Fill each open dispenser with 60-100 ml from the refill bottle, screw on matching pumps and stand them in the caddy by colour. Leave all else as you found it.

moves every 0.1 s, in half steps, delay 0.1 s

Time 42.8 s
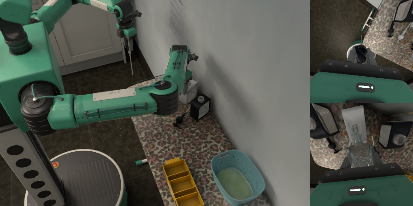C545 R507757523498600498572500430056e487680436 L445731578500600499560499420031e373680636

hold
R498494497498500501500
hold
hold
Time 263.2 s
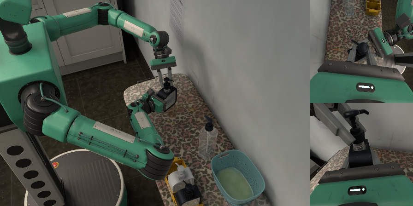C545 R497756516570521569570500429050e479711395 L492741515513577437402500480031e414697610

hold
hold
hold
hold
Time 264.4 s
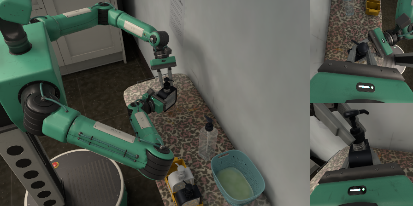C545 R497756516570521569570500429050e479711395 L492741515513577437402500480031e414697610

hold
hold
hold
hold
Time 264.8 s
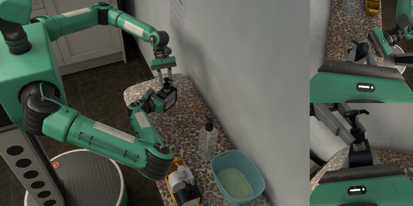C545 R497756516570521569570500429050e479711395 L492741515513577437402500480031e414697610

hold
hold
hold
hold
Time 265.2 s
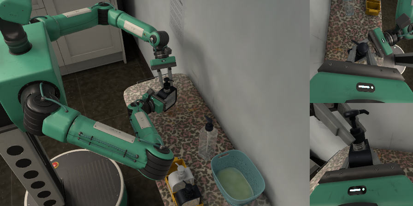C545 R497756516570521569570500429050e479711395 L492741515513577437402500480031e414697610

hold
hold
hold
hold
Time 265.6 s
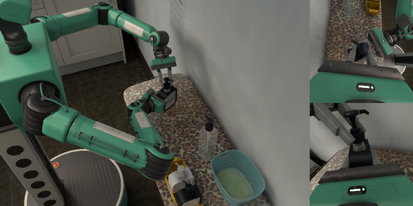C545 R497756516570521569570500429050e479711395 L492741515513577437402500480031e414697610

hold
hold
hold
hold
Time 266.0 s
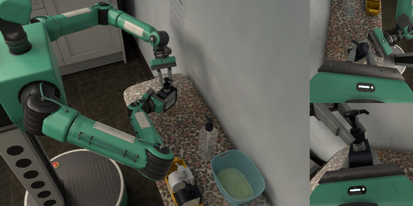C545 R497756516570521569570500429050e479711395 L492741515513577437402500480031e414697610

hold
hold
hold
hold
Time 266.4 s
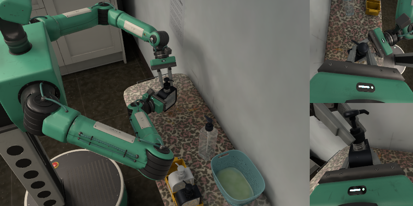C545 R497756516570521569570500429050e479711395 L492741515513577437402500480031e414697610

hold
hold
hold
hold
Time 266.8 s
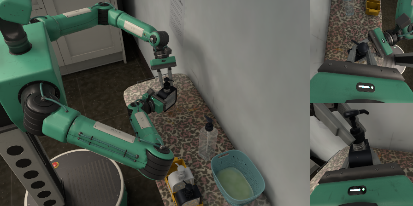C545 R497756516570521569570500429050e479711395 L492741515513577437402500480031e414697610

hold
hold
hold
hold
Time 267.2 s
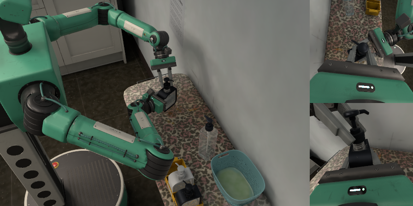C545 R497756516570521569570500429050e479711395 L492741515513577437402500480031e414697610

hold
hold
hold
hold
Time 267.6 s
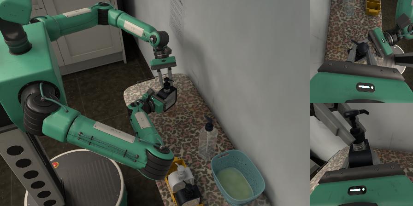C545 R497756516570521569570500429050e479711395 L492741515513577437402500480031e414697610

hold
hold
hold
hold
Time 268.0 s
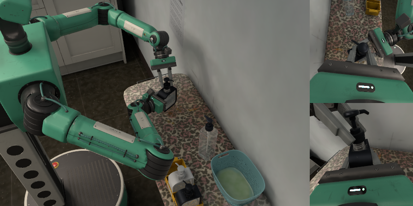C545 R497756516570521569570500429050e479711395 L492741515513577437402500480031e414697610

hold
hold
hold
hold
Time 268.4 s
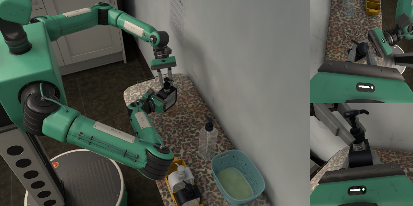C545 R497756516570521569570500429050e479711395 L492741515513577437402500480031e414697610

L497500500
L497504500
L496506501
L497506500500502500500
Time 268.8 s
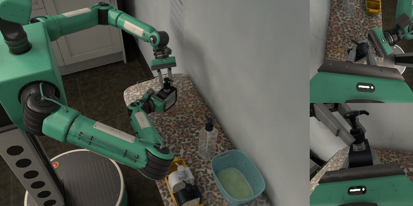C545 R497756516570521569570500429050e479711395 L492741515513577437402500480031e414698610

L497504500500516500500
L497504500500530500500
L497506500500538500500
L497508500500538500500
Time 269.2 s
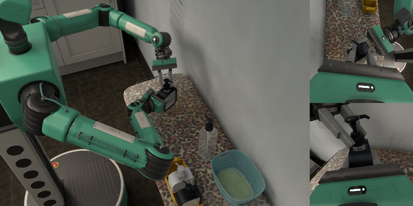C545 R497756516570521568570500429050e479711395 L492743515504577436400499494031e417700606

L497506500502538499500
L497502500499536498500
L497502500499522498500
hold
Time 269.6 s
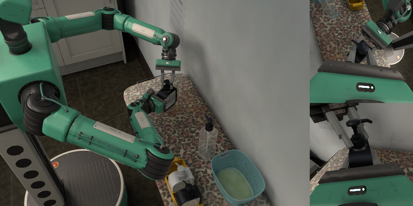C545 R497756516570521568570500428050e479711395 L491744515488576437402499518031e421700601

hold
hold
L497500500502500499500
hold
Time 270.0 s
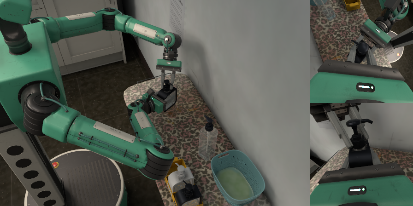C545 R497756516570521568570500429050e479711395 L491744515486576437402499521031e422701601

hold
hold
hold
L497500500499500498540
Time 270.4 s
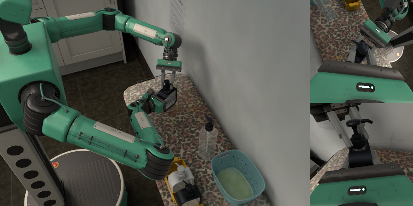C545 R497756516570521568570500429050e479711395 L491744515485577437402499521031e422700601

L499500498499500498540
L499500498502500499540
L497500500502500499534
L497498500
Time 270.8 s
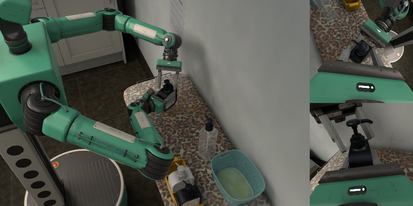C545 R497755516570521569570500429050e479711395 L491744515486577438402499522071e422700601

hold
L498498501504498499500
L498500501526486495500
L500500500548474491500
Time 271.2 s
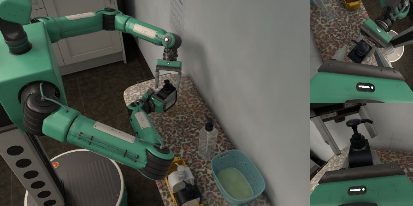C545 R497756516570521569570500429050e479711395 L491744515486577438402499521086e422700601

L499498498562460493500
L498500501566448498476
L500500503565438504500
L500500503559434508500
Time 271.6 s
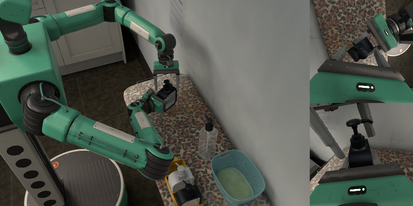C545 R497756516570521568570500429050e479711395 L492745515502598478401499488070e430680594

L498498501538456507500
L496498501515482504500
L495498504
hold
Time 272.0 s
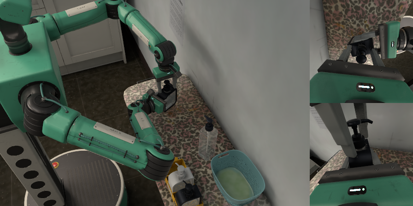C545 R497756516570521569570500429050e479711395 L492745515501600501407501463062e434675586

hold
hold
hold
hold
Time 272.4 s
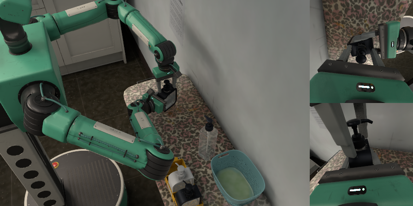C545 R497756516570521569570500429050e479711395 L492745515500600501407501463062e434675586

hold
hold
hold
hold
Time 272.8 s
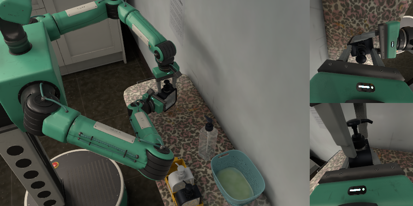C545 R497756516570521569570500429050e479711395 L492745515500600501407501463062e434675586

hold
hold
hold
hold
